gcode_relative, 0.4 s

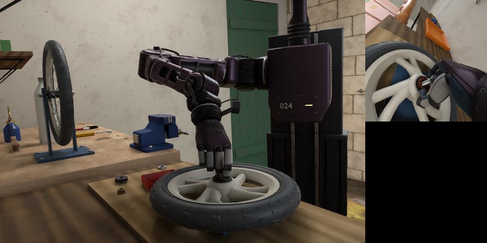R 503 -95 89, 0 0 -100, 81 58 0, 19, tips 13 17 91, 14 61 91, 5 36 62, -8 34 55, -18 33 50. Base. Camera 1036 119 278, -87 -48 -12, -48 88 -6

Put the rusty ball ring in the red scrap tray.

G91 G1 X0.0 Y0.0 Z0.0 A0.0 B0.0 C0.0 S12.0
M100 (thumb) 1.0 5.4 -0.1
M100 (index) 1.6 -5.3 0.0
